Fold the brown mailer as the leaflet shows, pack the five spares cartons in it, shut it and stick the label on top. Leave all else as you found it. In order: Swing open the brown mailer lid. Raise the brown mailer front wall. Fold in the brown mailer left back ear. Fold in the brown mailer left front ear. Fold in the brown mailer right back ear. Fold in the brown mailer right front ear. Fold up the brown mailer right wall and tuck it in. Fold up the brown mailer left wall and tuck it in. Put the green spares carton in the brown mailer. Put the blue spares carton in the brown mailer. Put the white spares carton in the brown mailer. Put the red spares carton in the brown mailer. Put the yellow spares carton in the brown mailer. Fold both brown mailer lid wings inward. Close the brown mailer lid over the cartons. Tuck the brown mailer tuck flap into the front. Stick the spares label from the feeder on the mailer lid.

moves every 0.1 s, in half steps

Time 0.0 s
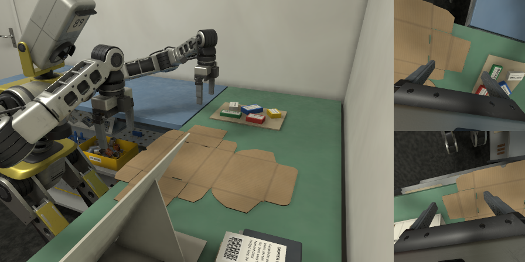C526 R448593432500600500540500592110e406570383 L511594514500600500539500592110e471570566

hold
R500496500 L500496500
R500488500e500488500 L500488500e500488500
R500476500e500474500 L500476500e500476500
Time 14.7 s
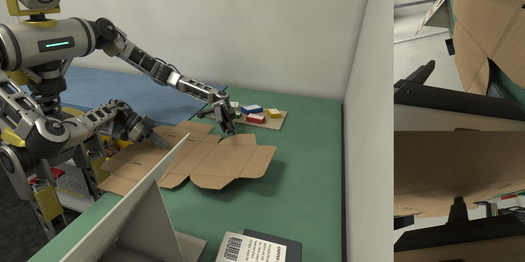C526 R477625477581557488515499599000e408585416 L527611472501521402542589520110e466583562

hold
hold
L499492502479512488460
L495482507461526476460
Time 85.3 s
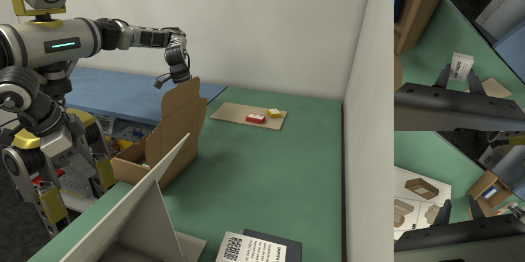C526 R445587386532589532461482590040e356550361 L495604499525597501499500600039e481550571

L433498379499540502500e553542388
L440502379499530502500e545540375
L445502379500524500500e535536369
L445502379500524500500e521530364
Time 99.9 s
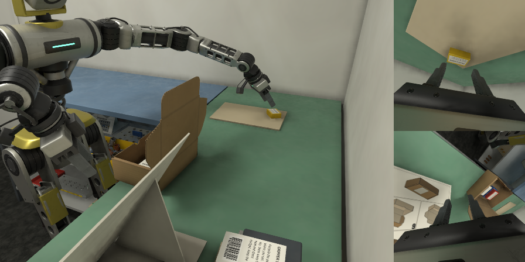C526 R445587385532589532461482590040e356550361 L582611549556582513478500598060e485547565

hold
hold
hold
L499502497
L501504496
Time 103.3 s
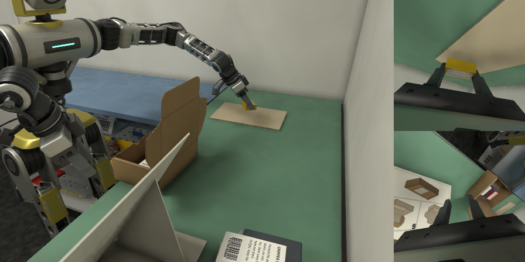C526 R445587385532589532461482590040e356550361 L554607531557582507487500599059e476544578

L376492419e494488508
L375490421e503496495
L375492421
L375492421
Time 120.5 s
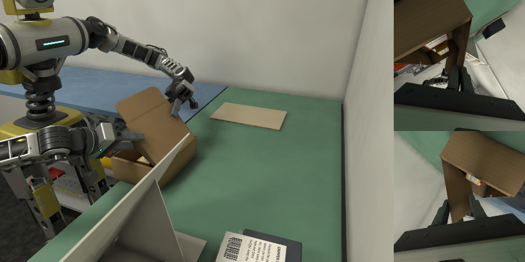C526 R461596430570532564438572532045e352589386 L482592465487532406562428467007e457571580

R488526506485500473500 L488524506483498471500e470524516
Le487512505
L501502498
hold
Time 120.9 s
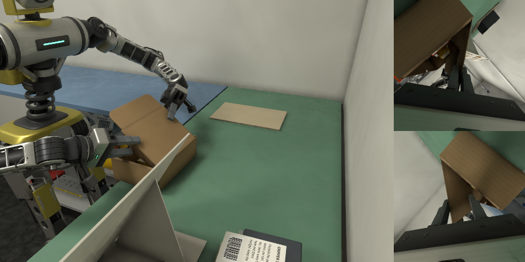C526 R460599431574527561448581527045e348592389 L480595466491527404552419472007e453574583

R498500496
R481496475501498498500
R462486452496496499500
R452460457468490504500
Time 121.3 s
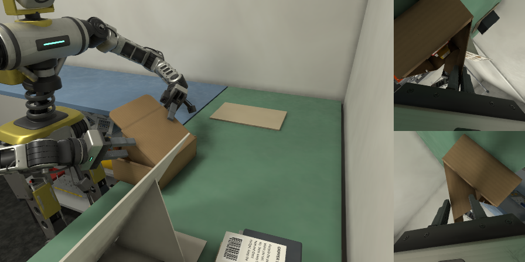C526 R456598426573528562448581525044e344589387 L480595465491527404552419472007e453574583

R453432480437484507500
R458418500421480509500
R467418513417480511500
R485432529420482510500
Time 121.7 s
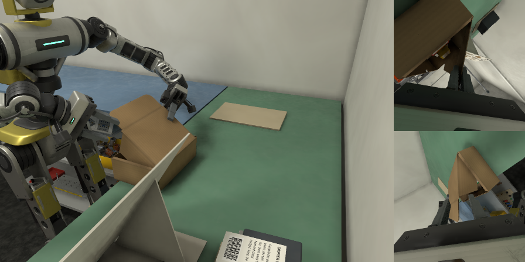C526 R446582425563562547443578474044e349571374 L480595465491527404552419472007e453574583

R504444544424482508500
R516450557423480510500
R519448564418480509500
R525460576424482508500e690406566
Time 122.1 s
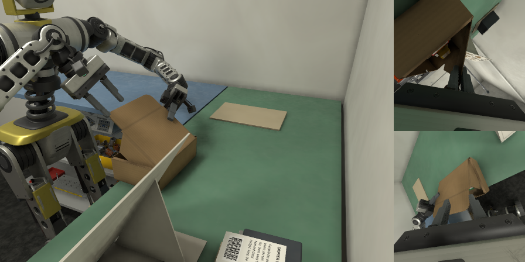C526 R448570436554583512446545429044e386561377 L480595465492527404552419472007e453574583

R534482589434484508500e660384581
R539504598444486507500e629374591
R541518599452488506500e602374609
R533538579466492503500e566404594
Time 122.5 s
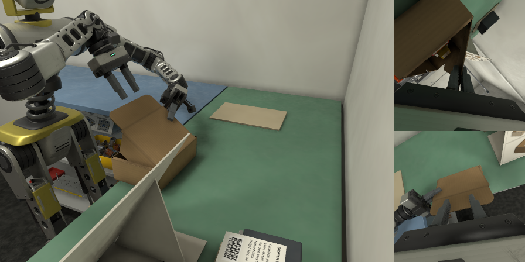C526 R456570456550584480453507412044e415536397 L480595465492527404552419472007e454574583

R525560549483496503500e535448563
R506564526496498502500e516488530
R488552518e508508513
R481548514
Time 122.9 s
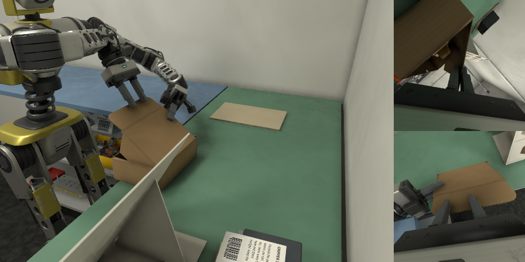C526 R458581464550582473454500411044e420530407 L480596465492527404552419472007e453574583

R484556509 L503498499
R497560501
R508556496
R516544491
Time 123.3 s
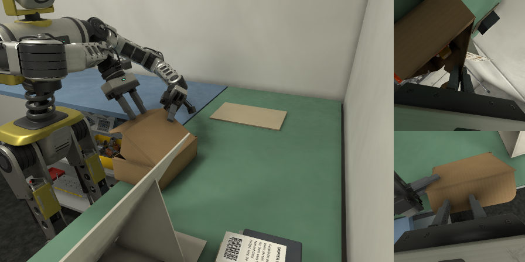C526 R458591464551582474454500411044e421535408 L480596466492527404551419472007e453574583

R517534490
R518526488
R515522489
R511522491 L496496499497500498500
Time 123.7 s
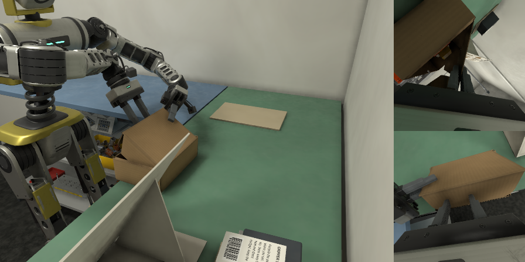C526 R461596462551582475455501411044e421537407 L481596465492527404552419473007e453574583

R506526495 L492502502492500490500
R499530497 L488510504489502485500
R497528501 L487514505488502482500
R496526499 L487514505486502481500
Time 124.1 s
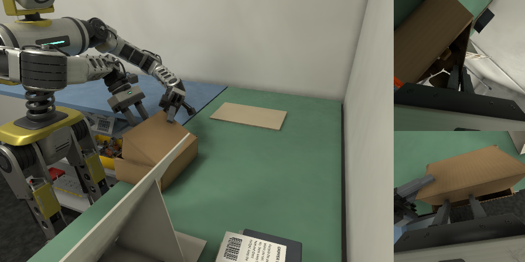C526 R461601462550583475455500411044e421540407 L480598466496523403543412478007e449578583

R496524499 L487516505488502479500
R497520501 L488516504488504482500
R497516501 L489516502490504486500
R487484501 L490510500494502491500
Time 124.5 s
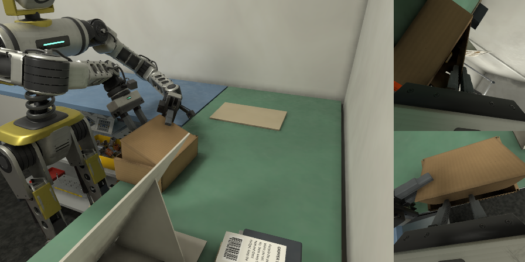C526 R460605463550583474455500411044e421542408 L479601467498517401530406484007e444584583

R473440501
R487430486
R519450469 L497502501
R541486465
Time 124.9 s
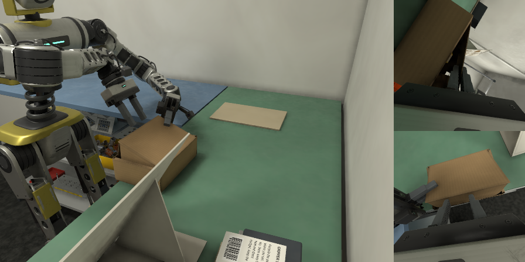C526 R459594460550583474454500411044e419536404 L478601467498516401529406484007e443585583

R543518473
R529526483
hold
hold
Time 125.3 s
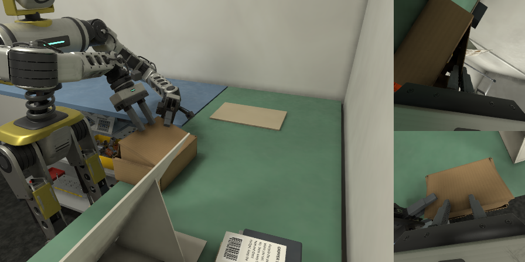C526 R465596456550583474454500411044e418537402 L478602467498516401529405484007e442585583

hold
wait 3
L497496501
hold
hold
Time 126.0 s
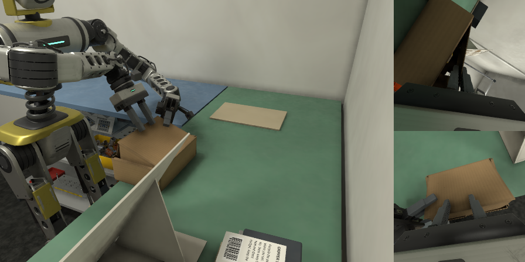C526 R465596456550583474454500411044e418537402 L477602467497516401529406484007e442585583

L501498498497500501500
L501498498497500501515
hold
hold
L500500500
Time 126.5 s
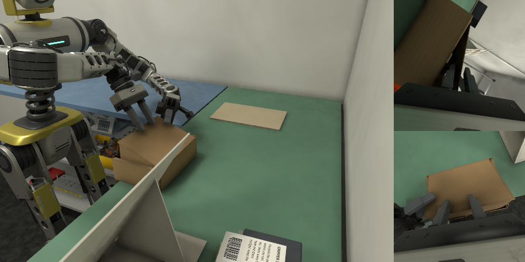C526 R465596456550583474454500411044e418537402 L477601467497515401529405485022e442585583

hold
L511498522
L526496554e473502518
R496510502502498501500 L540490579e461506522
